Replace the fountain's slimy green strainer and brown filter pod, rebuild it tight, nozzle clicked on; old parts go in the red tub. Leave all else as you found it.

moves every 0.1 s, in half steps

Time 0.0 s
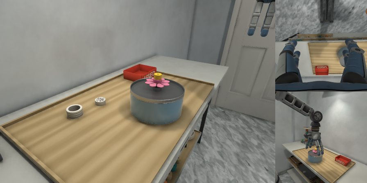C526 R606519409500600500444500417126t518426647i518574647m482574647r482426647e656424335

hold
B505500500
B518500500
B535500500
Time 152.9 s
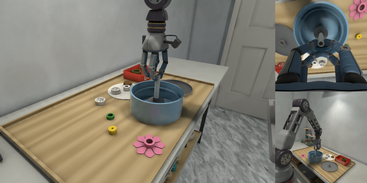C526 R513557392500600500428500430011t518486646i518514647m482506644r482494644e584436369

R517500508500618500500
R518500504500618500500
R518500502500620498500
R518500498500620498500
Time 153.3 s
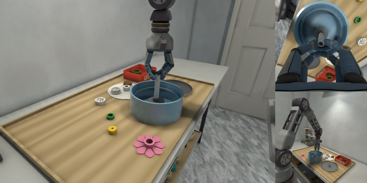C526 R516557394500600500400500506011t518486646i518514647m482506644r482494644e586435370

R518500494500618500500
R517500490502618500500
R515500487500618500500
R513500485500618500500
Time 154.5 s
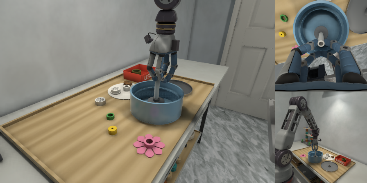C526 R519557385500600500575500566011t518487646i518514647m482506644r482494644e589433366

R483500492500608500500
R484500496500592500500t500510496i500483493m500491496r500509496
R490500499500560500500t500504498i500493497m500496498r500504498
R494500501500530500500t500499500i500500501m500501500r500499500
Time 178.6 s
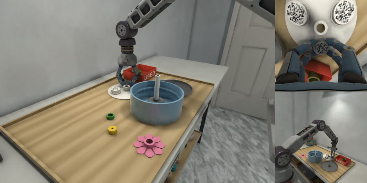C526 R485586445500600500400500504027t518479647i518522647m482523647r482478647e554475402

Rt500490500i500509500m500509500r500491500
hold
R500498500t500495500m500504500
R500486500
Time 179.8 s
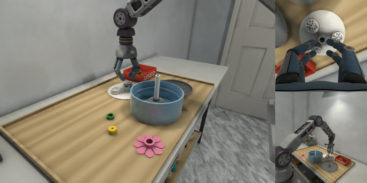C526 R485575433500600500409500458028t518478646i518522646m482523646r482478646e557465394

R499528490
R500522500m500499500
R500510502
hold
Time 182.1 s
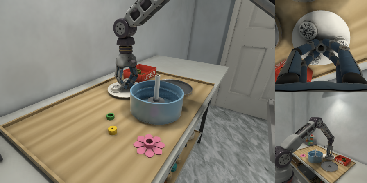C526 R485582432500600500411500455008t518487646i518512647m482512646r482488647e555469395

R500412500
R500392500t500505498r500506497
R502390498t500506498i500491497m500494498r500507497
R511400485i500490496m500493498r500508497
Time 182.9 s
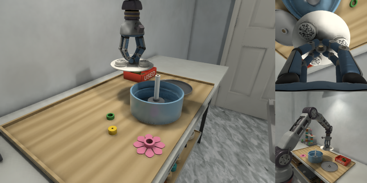C526 R494548420500600500411500455006t519488646i518510647m482510646r482489646e570449384

R564466410500500500500
R565472405
R566472407
R564476410
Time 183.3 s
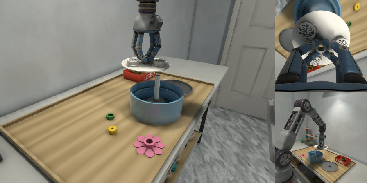C526 R507543401499600500411500455006t519488646i518510647m482510646r482489646e584437373

R559482418
R548498435
R532516455
R516528476
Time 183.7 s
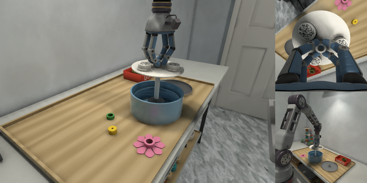C526 R516543389500600500411500455006t519488646i518510647m482510646r482489646e593432366

R507530489
R502520500
hold
hold
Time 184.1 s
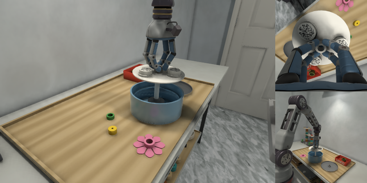C526 R516547389500600500411500455006t519488646i518510647m482510646r482489646e592432366

hold
R500502500
R498508498
R498516498
R500518498
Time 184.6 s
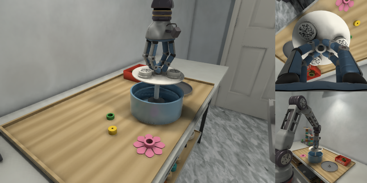C526 R516549389500600500411500455006t519488646i518510647m482510646r482489646e591433366

R502512500
R500504500
hold
hold
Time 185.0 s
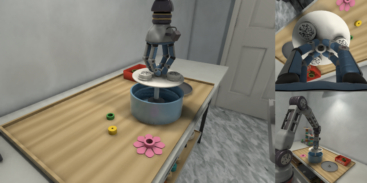C526 R516550389500600500411500455006t519488646i518510647m482510646r482489646e590433367

R500512500
R500528500
R500548500
R500558500
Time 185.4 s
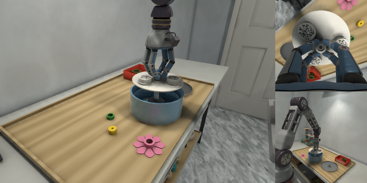C526 R516556389500600500411500455006t519488646i518510647m482510646r482489646e587434367

R500566500
R500564500
R502552500
R502536500r500507497
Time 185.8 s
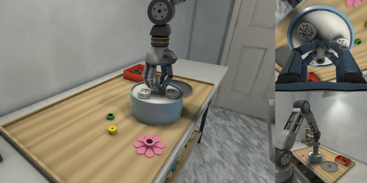C526 R516568389500600500411500455006t519488646i518510647m482510646r482489646e580439370

R500520500t499501499i500496498m500498499r500503498
R500510500t499494500i500505499m500506500r500495500
Rt499490500i500511500m500511501r500490500
R500498500t500490500i500512500m500511501r500489500
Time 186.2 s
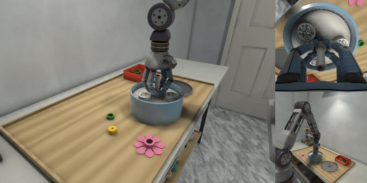C526 R516571389500600500411500455014t518483646i518514646m482515646r482485646e578440370

Rt500493501i500510501m500509501r500492501
Rt500498500i500504500m500503500
Rr500499500
Rt500501500
hold
R500494500
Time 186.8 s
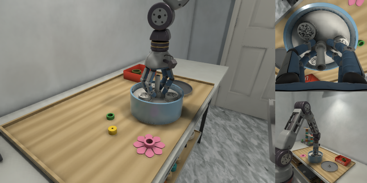C526 R516571389500600500411500455028t518478646i518522646m482522646r482478646e578440370

R500480500
R500456500
R500428500
R500410500
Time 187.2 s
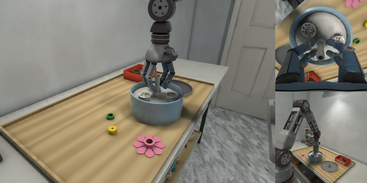C526 R516565389500600500411500455028t518478647i518522646m482522646r482478646e583437369

R502404502
R505418512500496500500t500498500i500502500m500502500r500498500
R512442523500492500500
R520476542500488498500
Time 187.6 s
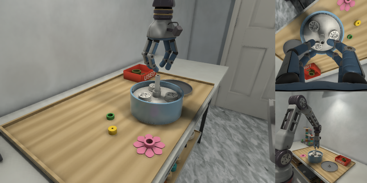C526 R517546391499600500412499453031t518477647i518524646m482523646r482477646e593432367

R532504561500482498500
R540530579500478500500
R544544584500476500500
R545554588500476500500
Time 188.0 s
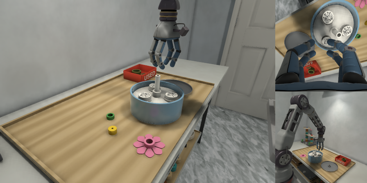C526 R524550405500600500419500441032t518476647i518524646m482524646r482476646e593433372

R547556588502474500500
R547554588502476500500
R547554588502476500500
R545556588500476500500
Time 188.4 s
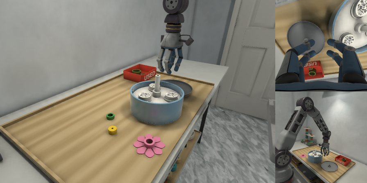C526 R533561424500600500431500428032t518476647i518524646m482524646r482476646e591436383

R544558586500476500500
R537560573502478500500
R527564552502482500500
R515560529
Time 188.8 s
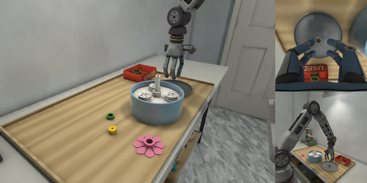C526 R541574438500600500443500418032t518476647i518524646m482524646r482476646e588442395

R507548513500496500500
R502530504
hold
hold
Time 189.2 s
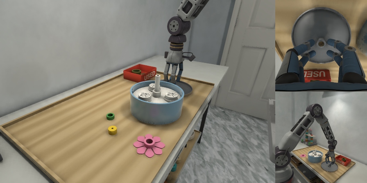C526 R542581440500600500444500417032t518476647i518524646m482524646r482476646e585445399

R500500498
hold
hold
hold
R500512500
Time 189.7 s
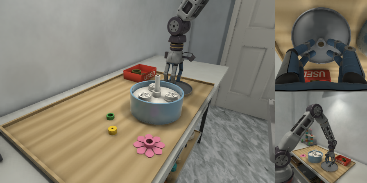C526 R542581440500600500444500417032t518476647i518524646m482524646r482476646e585445399

R500526500t500502500i500499500m500499500r500501500
R500536500t500505500i500496500m500496500r500504500
R500532500
R500520500t500505500i500496500m500496500r500504500
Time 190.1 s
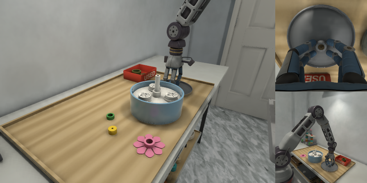C526 R542587440500600500444500417025t518480647i518522646m482521646r482478646e582448401

Rt500505500i500496500m500496500r500504500
R500500498t500505500i500496500m500496500r500504500
Rt500505500i500496500m500496500r500504500
Rt500502500i500496500m500496500r500504500
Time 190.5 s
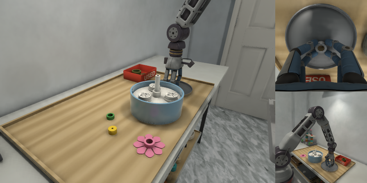C526 R542588440500600500444500417016t518485647i518517646m482517646r482483646e582449401

Rt500499500i500496500m500496500r500504500
Ri500496500m500498500r500504500
Ri500495500m500501500r500499500
Rt500502499i500499499m500498499r500501499
Rt500506498i500494497m500493497r500507497
Rt500508497i500491496m500489496r500511496
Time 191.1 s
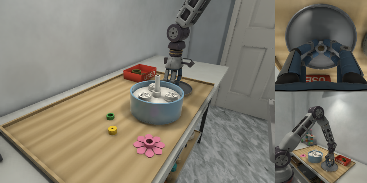C526 R541588440500600500444500417012t518486646i518513646m482515646r482485646e582449401

Rr500510497
Rt500505498m500491497
R500494500
R500482502
R500458502
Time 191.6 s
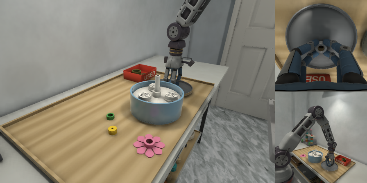C526 R542586440500600500444500417009t519487646i518512646m482514646r482486646e583448401

R500432500
R500408500
R498396500t500506498i500491497m500489497r500511496
R496398496t500507497i500490496m500488495r500512495
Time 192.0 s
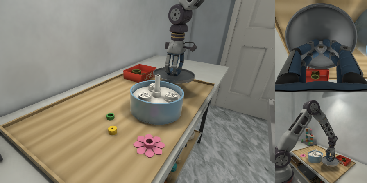C526 R541567440500600500444500417008t519488646i518512646m482513646r482486646e590441394

R493408485i500489496r500513495
R483424467t499507497m500488495
R471436447
R461450427i500490496
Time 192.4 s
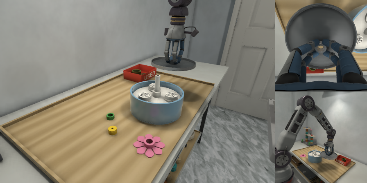C526 R537552432500600500444500417006t519489645i518511645m482513646r482486646e596435385

R455462412
R453472406500500500500
R451476406
R451474406
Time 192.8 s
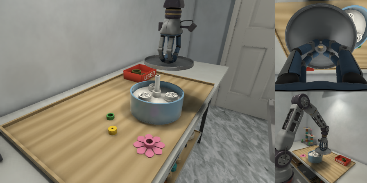C526 R528547413500600501444500417006t519489645i518511645m482513646r482486646e597432375

R451476406
R453478408
R454482414
R463494427
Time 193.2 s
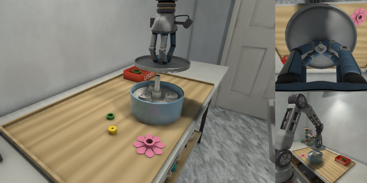C526 R519543395500600500444500417006t519489645i518511645m482513646r482486646e595431368

R473512446
R485526469
R493530487
R500524498
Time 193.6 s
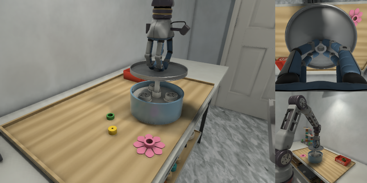C526 R516547389500600500444500417006t519489645i518511645m482513646r482486646e592432366

R500512500
hold
hold
hold
R498504500
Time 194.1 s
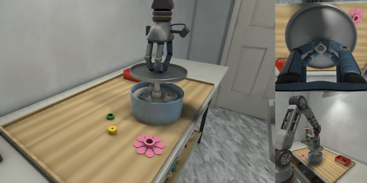C526 R516549389500600500444500417006t519489645i518511645m482513646r482486646e591433366

R498510500
R500516500
R500518500
hold
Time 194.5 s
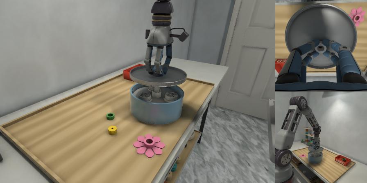C526 R516552389500600500444500417006t519489645i518511645m482513646r482486646e589433367

R500504500
hold
hold
R500512500
R500528500
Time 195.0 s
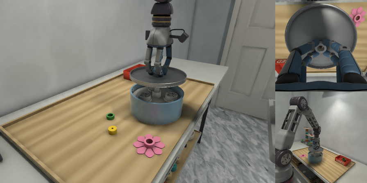C526 R516553389500600500444500417006t519489645i518511645m482513646r482486646e588434367

R500548500
R500556502
R500552502
R500536500i500491496r500512495
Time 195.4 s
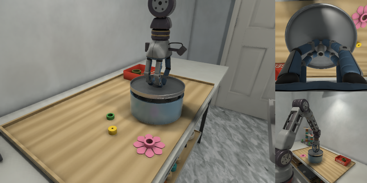C526 R516563389500600500444500417006t519489645i518511645m482513646r482486646e583437369

R500520500t499502499i500496498m500494497r500507497
R500510500t499493501i500506500m500504500r500497499
Rt499488501i500512501m500510501r500491500
Rt499487501i500513501m500511501r500490501
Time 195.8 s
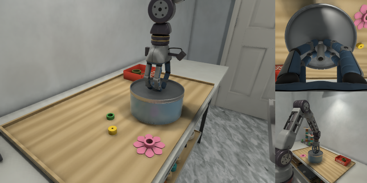C526 R516566389500600500444500417012t519486646i518513645m482515646r482485646e581438369

R500498500i500510501r500491501
Rt500497500i500504500m500504500r500496500
Ri500501500r500499500
Rt500501500
hold
R500494500
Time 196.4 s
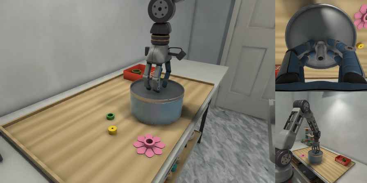C526 R516566389500600500444500417032t518476646i518524646m482524647r482476646e581438369

R500480500
R500456500
R500428500
R496414498t500498500i500501500m500501500r500499500
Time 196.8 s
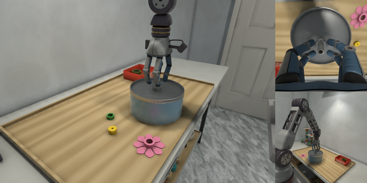C526 R516558389500600500444500417032t518476646i518524646m482524647r482476646e586435368

R488420497
R473444492
R453470488r500499500
R430498483
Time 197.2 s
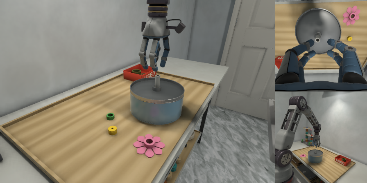C526 R511545387500600500444500417035t518474646i518525646m482525647r482475647e589433366

R412524478
R401542477
R399550475
R399552475
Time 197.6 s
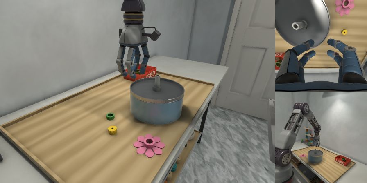C526 R492552383500600500444500417035t518474646i518525646m482525647r482475647e572443366

R401554475
R410564478
R424574481
R447584487
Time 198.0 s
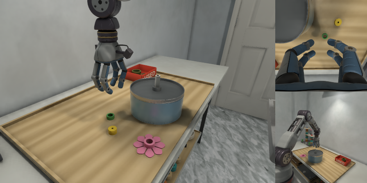C526 R476562378500600500444500417035t518474646i518525646m482525647r482475647e555457366

R471588493
R490578497
R498556500
R502530500
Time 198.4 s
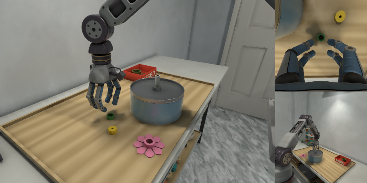C526 R470580377500600500444500417035t518474646i518525646m482525647r482475647e548465366

R500514502
hold
R500502500
hold
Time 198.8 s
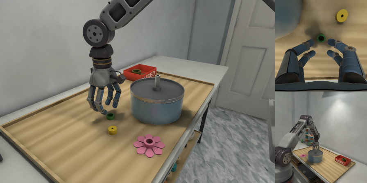C526 R470582377500600500444500417035t518474646i518525646m482525647r482475647e547466366

hold
hold
R502514500
R502528498t500501500i500499500m500498500r500502500
R502538498t500505500i500495500m500495500r500505500
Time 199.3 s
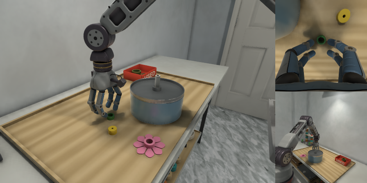C526 R470585377500600500444500417034t518475646i518525646m482524647r482475647e547467366

R500532498t500508500i500492500m500492500r500508500
R500520500t500510500i500489500m500489500r500511500
Rt500503500i500499500m500498500r500502500
Rt500503498i500493497m500494497r500506497
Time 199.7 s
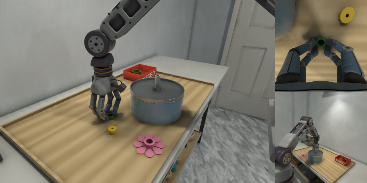C526 R470589377500600500444500417024t518481647i518520647m482516647r482484647e545469366

Rt500508496i500485494m500490495r500510495
Rt500511495i500481492m500486493r500514493
Ri500483494m500490496r500510496
Rt500513496i500482494m500493498r500507498
hold
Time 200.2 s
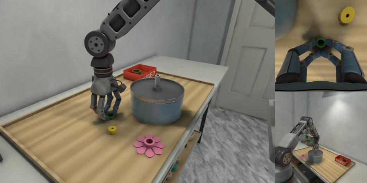C526 R470589377500600500444500417022t518481646i518519646m482506642r482494642e545469366

Ri500482493
R500494500i500481493
R500482500
R500458500
R500430500
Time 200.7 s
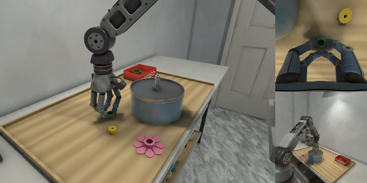C526 R470587377500600500444500417022t518481646i518519646m482506642r482494642e546467366

R506410503
R519406506
R540412514
R562420520
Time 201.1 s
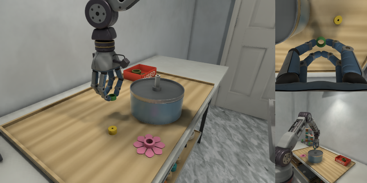C526 R474567378499600500444500417022t518481646i518519646m482506642r482494642e555457366

R581430526
R589438528
R591444532
R593448531
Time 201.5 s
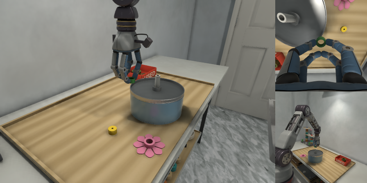C526 R491554384499600500444499417022t518481646i518519646m482506642r482494642e571443367

R591452532
R585456528
R571472523
R552496517
